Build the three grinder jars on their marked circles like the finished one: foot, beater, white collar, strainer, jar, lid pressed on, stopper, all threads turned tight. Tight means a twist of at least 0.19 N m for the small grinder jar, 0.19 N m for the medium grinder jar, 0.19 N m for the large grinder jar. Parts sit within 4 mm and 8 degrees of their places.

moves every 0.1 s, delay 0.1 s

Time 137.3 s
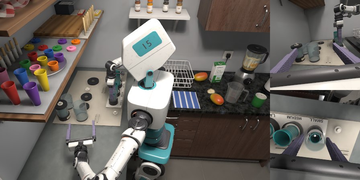C540 R458752535500600500503500400079e513686586 L421731444480500598598500520128e471688328

R500500500500461500500
R500500500500482500500
hold
hold
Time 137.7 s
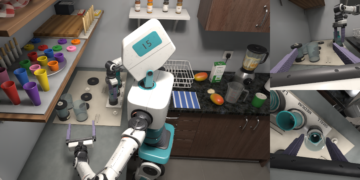C540 R458752535500600500547499412079e513687586 L421731444480500598598500520128e471688328

R500501500500500500485
hold
R500500500
hold
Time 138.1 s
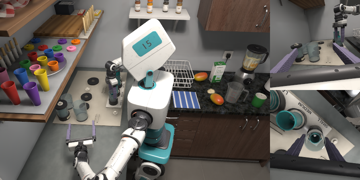C540 R458752535500600500547499412069e513687586 L421731444480500598598500520128e471688328

hold
R500500500500500500494
R500500500500512500500
R500500500500534500500e500497500
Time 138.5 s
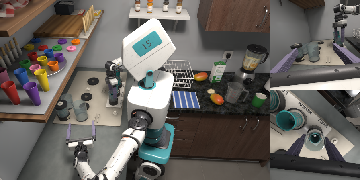C540 R458752535500600500545500411069e513687586 L421731444480500598598500520128e471688328

R500500500500549500500
R500500500500553500500
R500500500500553500500
R500500500500553500500
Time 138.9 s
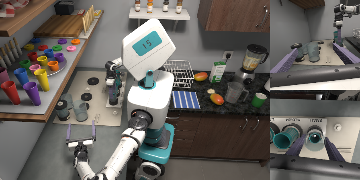C540 R458753535500600500474500403069e513687586 L421731444480500598598500520128e471688328

R500500500500553500500e501498501
R500500500500553500500
R500500500500553500500
R500500500500553500500
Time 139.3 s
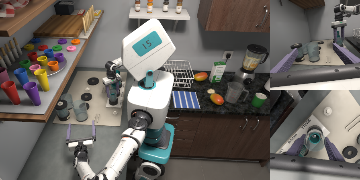C540 R458753535500600500412500453069e513687586 L421731444480500598598500520128e471688328

R500500500500553500500
R500500500500553500500e501498501
R500500500500553500500
R500500500500553500500
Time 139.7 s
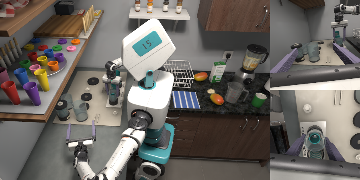C540 R458753535500600500405500532069e513687586 L421731444480500598598500520128e471688328

R500500500500553500500
R500500500500553500500
R500500500500553500500e501498501
R500500500500553500500
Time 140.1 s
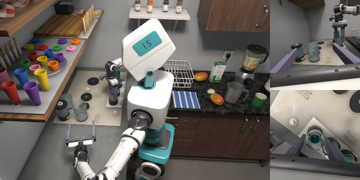C540 R458753535500600500458500591069e513688586 L421731444480500598598500520128e471688328

R500500500500553500500
R500500500500554500500
R500500500500554500500
R500500500500553500500e501498501
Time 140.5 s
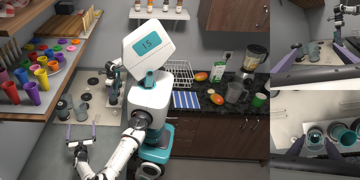C540 R458753535500600500538500592069e513688586 L421731444480500598598500520128e471688328

R500500500500553500500
R500500499500553500500
R500500499500553500500
R500500500500553500500
